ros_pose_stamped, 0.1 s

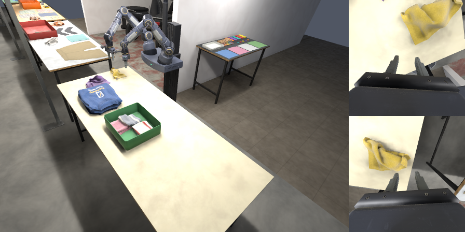R 505 -217 152, 0 0 -100, 29 -96 0, 44. L 448 2 149, 0 0 -100, -55 -84 0, 44. Base. Camera 1264 1683 1045, -52 -56 -64, -77 63 8
right_pose: {position: {x: 0.5053, y: -0.2169, z: 0.1523}, orientation: {x: 0.989, y: 0.145, z: 0.000, w: 0.001}}
right_gripper: {position: 0.0443}
left_pose: {position: {x: 0.4484, y: 0.0025, z: 0.1492}, orientation: {x: -0.958, y: 0.286, z: -0.002, w: 0.000}}
left_gripper: {position: 0.0445}
base: {forward: 0.0000, left: 0.0000, turn_left: 0.000}

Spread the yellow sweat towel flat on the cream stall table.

right_pose: {position: {x: 0.5072, y: -0.2155, z: 0.1460}, orientation: {x: 0.983, y: 0.184, z: 0.000, w: 0.000}}
left_pose: {position: {x: 0.4482, y: 0.0050, z: 0.1464}, orientation: {x: -0.935, y: 0.354, z: -0.002, w: 0.000}}
base: {forward: 0.0000, left: -0.0001, turn_left: 0.000}
